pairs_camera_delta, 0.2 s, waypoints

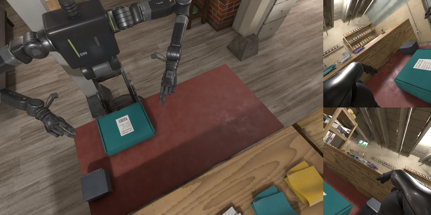R -434 118 797, 67 61 42, 46 9 -88, 96, tips 15 -12 123, 24 105 124, 7 106 125, -10 40 66, -21 39 59. L 8 -67 875, -15 78 61, 11 -60 79, 96, tips 15 12 123, 24 -105 125, 6 -106 126, -10 -41 66, -22 -39 59. Base. Camera 932, -5 -48 -88

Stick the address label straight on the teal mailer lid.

R: position x=+0 y=+0 z=-1 rotation rx=+0.1 ry=+0.0 rz=+0.0 thumb thumb_x=+0 thumb_y=+0 thumb_z=+0 index index_x=+0 index_y=+0 index_z=+0 middle middle_x=+0 middle_y=-1 middle_z=+0 ring ring_x=+0 ring_y=+0 ring_z=+0 little little_x=+0 little_y=+0 little_z=+0 | L: position x=+6 y=-2 z=+1 rotation rx=-0.5 ry=-0.4 rz=-0.6 thumb thumb_x=+0 thumb_y=+0 thumb_z=+0 index index_x=+0 index_y=-1 index_z=+0 middle middle_x=+0 middle_y=+0 middle_z=+0 ring ring_x=+0 ring_y=+0 ring_z=+0 little little_x=+0 little_y=+0 little_z=+0 | base forward=+0 left=+0 turn_left=+0.0
